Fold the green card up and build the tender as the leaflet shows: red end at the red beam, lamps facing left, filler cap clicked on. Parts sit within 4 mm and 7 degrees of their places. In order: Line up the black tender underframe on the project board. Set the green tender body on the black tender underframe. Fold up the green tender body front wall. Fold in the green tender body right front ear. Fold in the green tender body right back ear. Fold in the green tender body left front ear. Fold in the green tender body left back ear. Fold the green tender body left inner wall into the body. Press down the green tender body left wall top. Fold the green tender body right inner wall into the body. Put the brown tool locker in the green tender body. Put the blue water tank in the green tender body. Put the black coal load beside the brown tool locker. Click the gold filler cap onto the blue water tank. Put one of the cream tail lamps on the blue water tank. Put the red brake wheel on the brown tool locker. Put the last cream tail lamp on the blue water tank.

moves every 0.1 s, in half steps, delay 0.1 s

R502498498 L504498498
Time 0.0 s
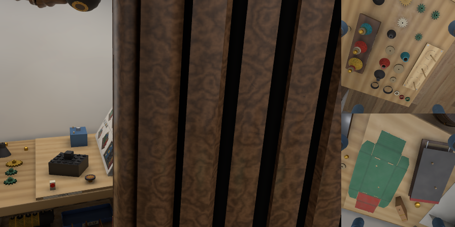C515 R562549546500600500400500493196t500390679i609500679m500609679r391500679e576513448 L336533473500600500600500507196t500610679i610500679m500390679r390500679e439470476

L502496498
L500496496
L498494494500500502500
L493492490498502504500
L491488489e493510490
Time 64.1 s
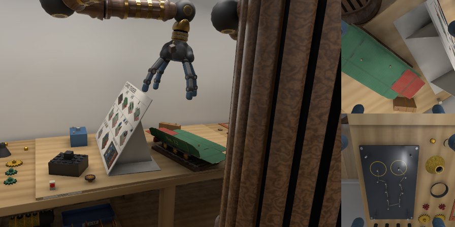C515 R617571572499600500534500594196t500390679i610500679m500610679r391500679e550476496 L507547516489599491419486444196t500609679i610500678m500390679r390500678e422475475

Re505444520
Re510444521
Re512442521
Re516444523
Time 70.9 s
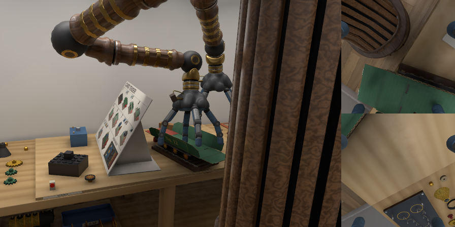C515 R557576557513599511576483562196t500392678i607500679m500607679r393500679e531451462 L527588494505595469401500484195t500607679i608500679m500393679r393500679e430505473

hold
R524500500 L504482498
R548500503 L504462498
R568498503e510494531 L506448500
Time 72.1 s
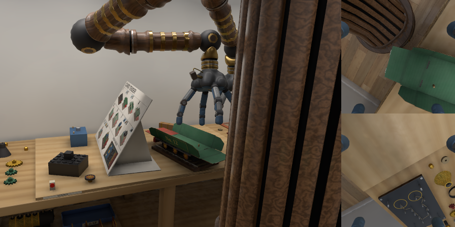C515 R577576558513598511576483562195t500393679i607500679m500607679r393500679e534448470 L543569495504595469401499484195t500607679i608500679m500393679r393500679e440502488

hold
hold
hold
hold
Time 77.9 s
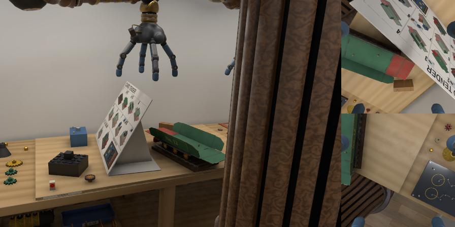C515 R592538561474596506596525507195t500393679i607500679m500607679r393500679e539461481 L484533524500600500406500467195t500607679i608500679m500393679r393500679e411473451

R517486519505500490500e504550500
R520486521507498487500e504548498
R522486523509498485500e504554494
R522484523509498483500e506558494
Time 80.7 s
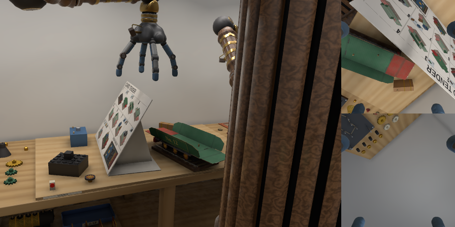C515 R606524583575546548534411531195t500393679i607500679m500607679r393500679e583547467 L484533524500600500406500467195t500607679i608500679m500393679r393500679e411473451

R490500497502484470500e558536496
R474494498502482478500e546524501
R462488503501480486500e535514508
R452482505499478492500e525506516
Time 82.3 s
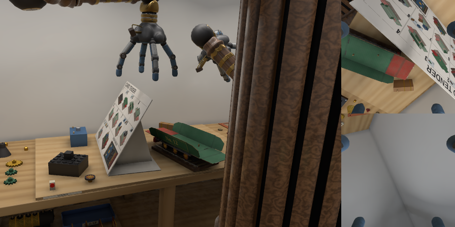C515 R561521584540532586480411542195t500393679i607500679m500607679r393500679e608554478 L484533524500600500406500467195t500607679i608500679m500393679r393500679e411473451

R496540500487486511500e533502518
R513542507485490519500e537502517
R525544510482496525500e537500515
R535542510480500529500e537500515
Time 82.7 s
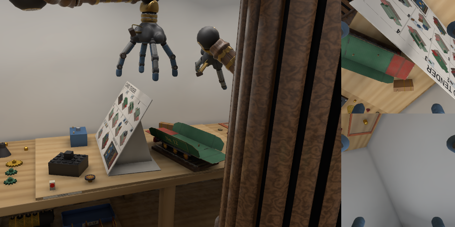C515 R562530585530545584489414550195t500393679i607500679m500607679r393500679e617555481 L484533524500600500406500467195t500607679i608500679m500393679r393500679e411473451

R541542507480502533500e541502513
R540538505480504535500e541502511
R540534501480506535500e539500511
R538528497480506535500e539498511
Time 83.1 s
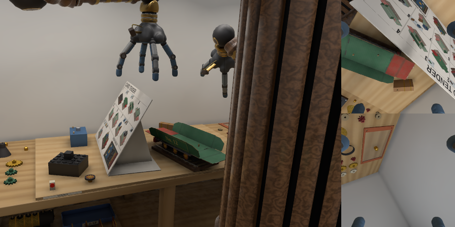C515 R571540586517564575515424563195t500393679i607500679m500607679r393500679e626556483 L484533524500600500406500467195t500607679i608500679m500393679r393500679e411473451

R534524496480506535500e539498511
R528516494480504533500e537496513
R520508493482502531500e537492517
R510500493484500529500e538488523
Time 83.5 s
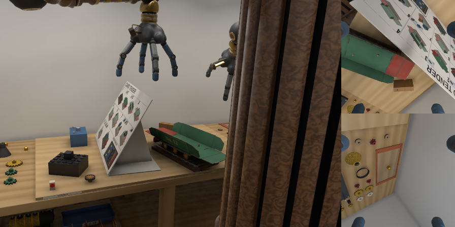C515 R575544585503575566532437570195t500393679i607500679m500607679r393500679e634555484 L484533524500600500406500467195t500607679i608500679m500393679r393500679e411473450

R497494492484496525500e536484529
R485488493485492521500e533478538
R478484496487488517500e535472544
R472484496489486513500e536466550
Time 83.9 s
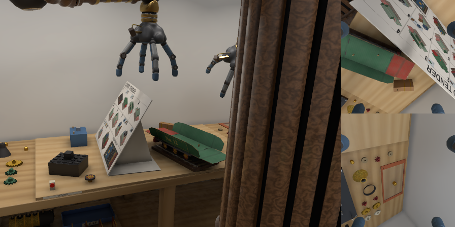C515 R571542583487581557538450578195t500393679i607500679m500607679r393500679e642551491 L484533524500600500406500467195t500607679i608500679m500393679r393500679e411473450

R470484496491484509500e534460552
R472484494490484505500e530458552
R475488494490484503500e528456550
R477492494492486501500e527456546
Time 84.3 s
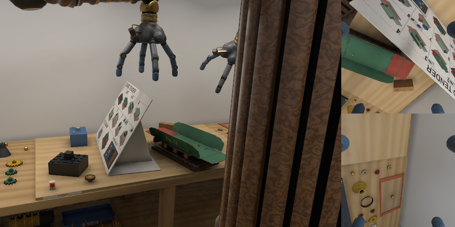C515 R564540582478585549530458586195t500393679i607500679m500607679r393500679e649543501 L484533524500600500406500467195t500607679i608500679m500393679r393500679e411473450

R483494493492486499500e525456544
R487498493490488497500e525456542
R493500492490490497500e525456538
R497502492492490497500e525458534
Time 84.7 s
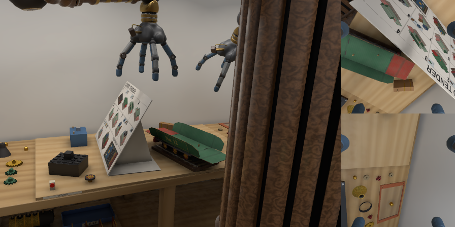C515 R561540581477588542523463590195t500393679i607500679m500607679r393500679e655534510 L484533524500600500406500467195t500607679i608500679m500393679r393500679e411473450

R501504490490490497500e524458532
R507506489490492495500e524458530
R509506491490494495500e524458528
R513508491490496495500e522458527
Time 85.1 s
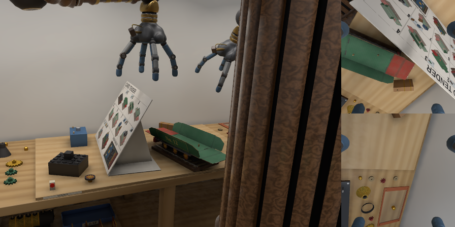C515 R562542579478592533515470594195t500393679i607500679m500607679r393500679e661525516 L484533524500600500406500467195t500607679i608500679m500393679r393500679e411473450

R515508491490496495500e522458525
R517508491488496495500e522460523
R522508492488498495500e520460521
R524508492489500493500e519462519
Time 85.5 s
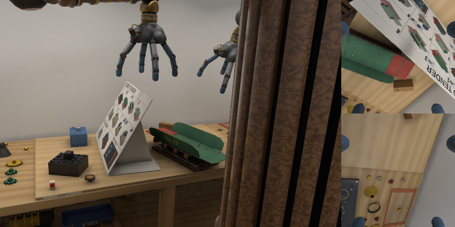C515 R566544577482595525512477597195t500393679i607500679m500607679r393500679e667517520 L484533524500600500406500467195t500607679i608500679m500393679r393500679e411473450

R523508490489500493500e517462517
R526506492490500495500e517464515
R526506494490500495500e517466515
R526508492490502495500e515468513
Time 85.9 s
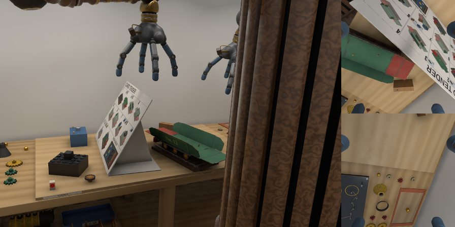C515 R571547575487598518512484598195t500393679i607500679m500607679r393500679e672509523 L484533524500600500406500467195t500607679i608500679m500393679r393500679e411473450

R528506492492502495500e515468511
R528506492492502495500e515468511
R528504494492502495500e513468511
R526504494492502495500e511470509
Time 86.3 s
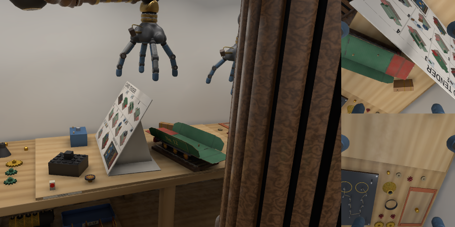C515 R576548574491599513513489599195t500393679i607500679m500607679r393500679e676502525 L484533524500600500406500467195t500607679i608500679m500393679r393500679e411473450

R526504494492504495500e509474507
R526504494492504495500e509476507
R524502494494502496500e508480505
R524502496494502496500e508480505
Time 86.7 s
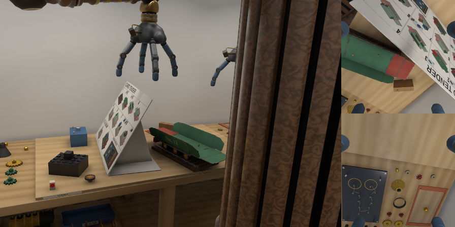C515 R581549573495600507515494599195t500393679i607500679m500607679r393500679e679497526 L484533524500600500406500467195t500607679i608500679m500393679r393500679e411473450

R522502494494504496500e506480506
R520500495496504496500e504480506
R518500497496502496500e504482504
R518500497496502498500e502486504
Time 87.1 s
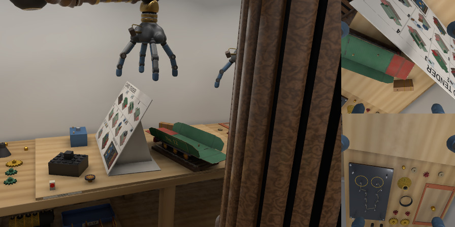C515 R585550572498600503517497599195t500393679i607500679m500607679r393500679e681493527 L484533524500600500406500467195t500607679i608500679m500393679r393500679e411473450

R516500497496502498500e502488504
R514500495496502498500e500490504
R512500495498502498500e500492502
R510500497e498494502
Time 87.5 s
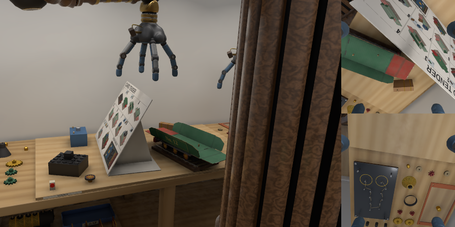C515 R588550572500600501519499598195t500393679i607500679m500607679r393500679e682491527 L484533524500600500406500467195t500607679i608500679m500393679r393500679e411473450

R508498497498502498500e500494502
R506498498
R504498498500500500500
hold
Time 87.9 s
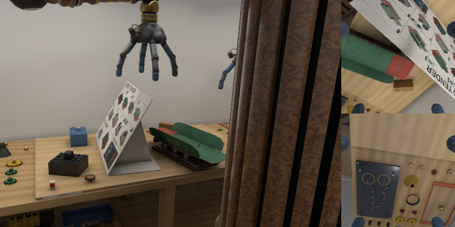C515 R588550572500600500519500598195t500393679i607500679m500607679r393500679e683490527 L484533524500600500406500467195t500607679i608500679m500393679r393500679e411473450

hold
hold
B500499502
B501494513
B502486530
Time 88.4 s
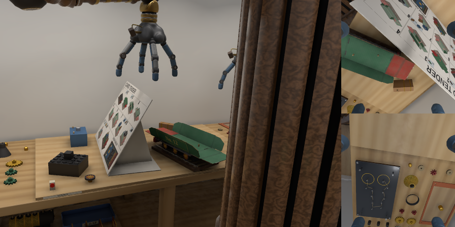C515 R585550572500600500517500599195t500393679i607500679m500607679r393500679e682490529 L482533522500600500407500464195t500607679i608500679m500393679r393500679e411473448

B503479546
B504474556
B505470562
B505470564
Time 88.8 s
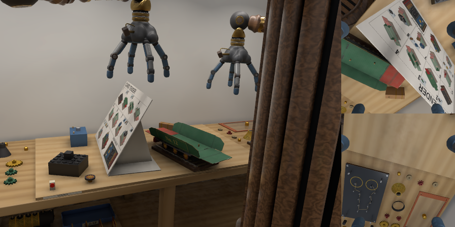C515 R568550574500600500499500600195t500393679i607500679m500607679r393500679e671490547 L475533506500600500414500449195t500607679i608500679m500393679r393500679e417473423

B505472561
L500500498 B504477552
B503483539
B501491522
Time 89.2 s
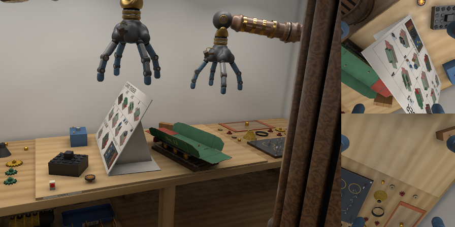C515 R554550573500600500486500599195t500393679i607500679m500607679r393500679e657490562 L471533494500600500422500438195t500607679i608500679m500393679r393500679e427474399

hold
hold
hold
hold
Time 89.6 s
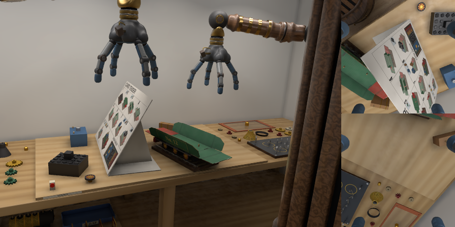C515 R552550572500600500484500599195t500393679i607500679m500607679r393500679e656490563 L470533492500600501423500437195t500607679i608500679m500393679r393500679e428473397

hold
R504500500
hold
hold
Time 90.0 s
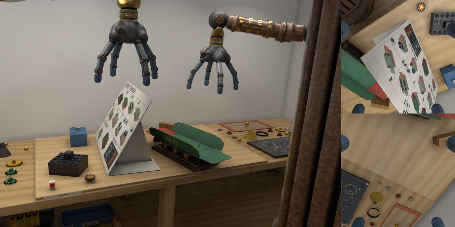C515 R553550573500600500484500599195t500393679i607500679m500607679r393500679e656490563 L471533492500600500423500437195t500607679i608500679m500393679r393500679e428473398

hold
R494516506502492498500 L524498502t500498500i497500500m500503500r503500500
R487534515504482496500 L546498505t500492500i492500500m500505500r506500500
R480550524504474494500 L553500508t500490500i495500500m500505500
R474560528504468494500 L549500509t500497500i495500500m500505500r505500500
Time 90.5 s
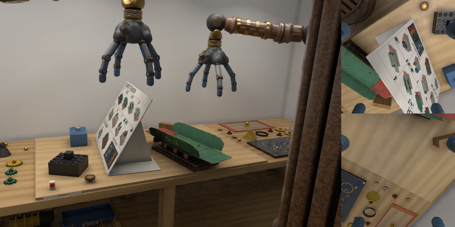C515 R549557576503600502473499596195t500393679i607500679m500607679r393500679e651491563 L478533493500600500423500437183t500600679i601500679m500398679r398500679e427474403

R472564528506466494500e452502499 L532498504t500499500i496500500m500505500r504500500
R472564526506466494500e450502498 Lm500504500
R472560526506468494500e445508494 Lt500498500r502500500
R474560526506468494500e445510492 Lt500499501i497500501m500504501r504500501
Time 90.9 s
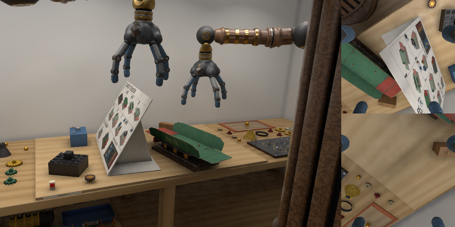C515 R544570582508600505452499587195t500393679i607500679m500607679r393500679e640492563 L482533494500600500423500437177t500599679i597500679m500403679r402500679e427474406

R479564520504474494500e449510492 Lt500492502i486500502m500514502r515500502
R485564515502482496500 Lt500499500i498500500m500502500r503500500
R490562507502490500500 Lt500493500i491500501m500509501r509500501
R496558496 Lt500503499i508500499m500492499r491500499
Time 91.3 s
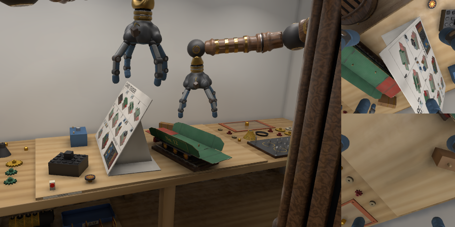C515 R539584586511599508437501578195t500393679i607500679m500607679r393500679e632495560 L481533494500600500423500437165t500595680i590500680m500410680r411500680e427475406

R491544489 Lt500503499i507500499m500493499
R483528483502500500500 Lt500504499r492500499
R470510476
R466498470e461498493
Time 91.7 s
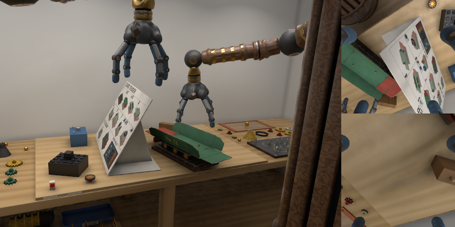C515 R535593584511599509436500577195t500393679i607501679m500607679r393500679e627500558 L482533494500600500423500437174t500597679i596500679m500404679r404500679e427475405

R468492466e468494494
R475490464i501499500
R485490457
R497492454
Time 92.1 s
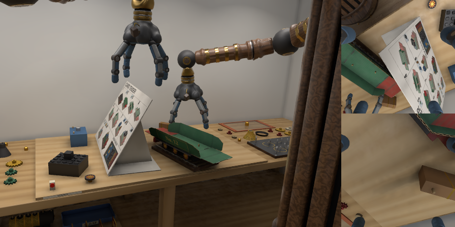C515 R528591575511599509437500577195t500393679i607500679m500607679r393500679e622499557 L481533494500600500423500437174t500597679i597500679m500403679r403500679e427475406

R511494453i501499499
R521496456
R529498464e524504502
R538500469e530502504
